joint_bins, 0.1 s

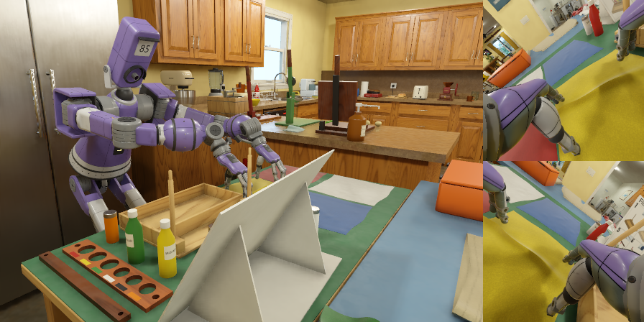R joints 116 2 -88 61 48 -70 68, 675 67 26, 1 1 -100, 100 -3 1, 90, tips 15 -7 124, 21 97 127, 4 100 125, -12 101 122. L joints 97 43 -58 80 51 -66 30, 678 253 26, 1 0 -100, -100 3 -1, 90, tips 15 7 124, 21 -97 127, 4 -100 125, -12 -101 121. Torso joints 318. Base. Camera 1345 -767 424, -60 76 -26, 79 62 1

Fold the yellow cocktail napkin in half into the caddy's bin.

128 127 128 127 128 127 129 240 128 128 128 128 128 128 128 128 128 128 128 128 129 127 128 126 129 128 125 240 128 128 128 128 128 128 128 128 128 128 128 128 128 128 128 128
